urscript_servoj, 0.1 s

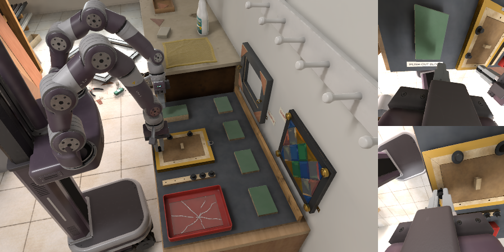R joints -6 12 34 115 0 19 -74, 351 -159 69, 0 0 -100, 99 -16 0, 13. L joints -12 17 36 90 30 41 -21, 424 40 109, -6 -32 -95, -16 -93 33, 0. Torso joints 632. Base. Camera 261 -909 923, 20 68 -71, 94 -33 -5
servoj([-0.1034, 0.2071, 0.5891, 2.0097, -0.0042, 0.3389, -1.2978]) # right
rq_move(221) # right
servoj([-0.2017, 0.2907, 0.6346, 1.5661, 0.5204, 0.7148, -0.3734]) # left
rq_move(255) # left
set_torso([0.632])
set_base([0.000, 0.000, 0.0000])

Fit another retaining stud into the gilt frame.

servoj([-0.1076, 0.2142, 0.5905, 2.0043, -0.0045, 0.3361, -1.2931]) # right
rq_move(255) # right
